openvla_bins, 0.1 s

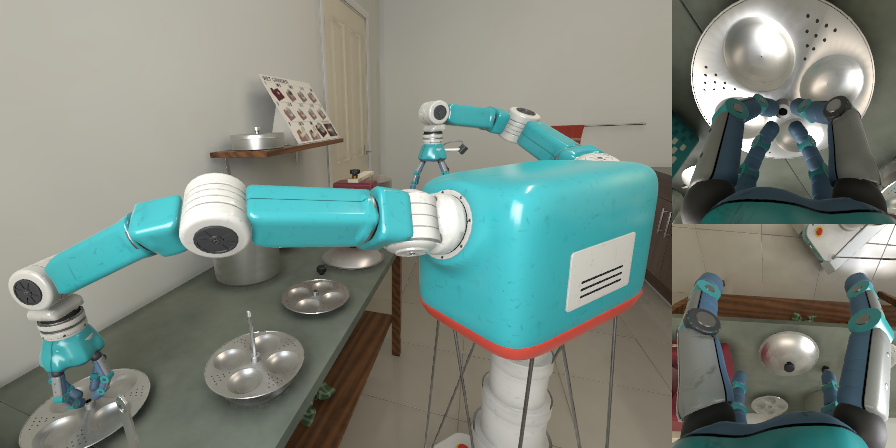R 300 -124 1048, 5 96 29, -89 17 -41, 126, tips 0 -73 123, 72 0 123, 0 72 123, -72 0 123. L -428 292 573, 5 96 29, 0 -29 96, 20, tips 0 17 122, 15 0 121, 0 -16 121, -16 0 121. Base. Camera 467, -5 -96 -29

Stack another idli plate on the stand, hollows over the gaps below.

128 128 128 128 128 128 255 128 128 128 128 128 128 128 128 128 128 128 128 128 130 129 128 128 128 38 128 127 128 127 128 128 128 128 128 129 128 128 128 128 128
